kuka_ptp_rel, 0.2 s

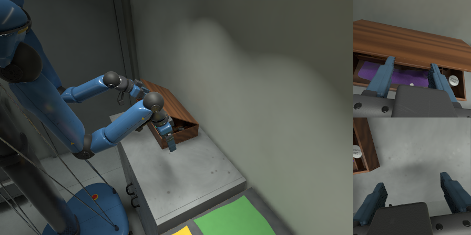R joints 16 7 120 3 -115 -12, 469 -318 195, 21 -1 -98, -4 -100 0, 94. L joints -38 3 115 -28 -74 32, 533 -8 222, 78 -4 -63, -5 -100 0, 60. Torso joints 844. Base. Camera 174 -903 880, 38 66 -65, 86 -50 0

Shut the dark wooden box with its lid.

R: PTP_REL {A1 0.03, A2 0.04, A3 -0.09, A4 0.02, A5 0.03, A6 -0.02}
L: PTP_REL {A1 -1.71, A2 -3.17, A3 -0.92, A4 -2.78, A5 4.01, A6 3.78}
L: GRIP(51.8)
